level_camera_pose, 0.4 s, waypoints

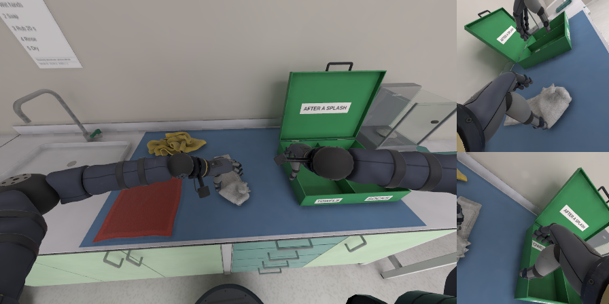R 221 408 368, 2 98 21, 8 -21 97, 80, tips 15 -1 124, 21 94 125, 3 95 125, -13 95 122, -28 96 107. L 3 483 355, 23 96 14, -83 27 -49, 94, tips 15 7 124, 21 -102 125, 4 -101 126, -13 -102 122, -28 -100 105. Base. Head -6 43. Camera 1476, 0 68 73, 100 0 0
R555602342502598521508479597080t500500500i500500500m500500500r500500500l500500500 L501621339523596514417527451094t500500500i500500500m500500500r500500500l500500500 B500500500 E500500

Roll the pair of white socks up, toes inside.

R558601343500598521503479598080 L510623336526596513415529456096t500505499i500497499m500495500r500496500l500495498
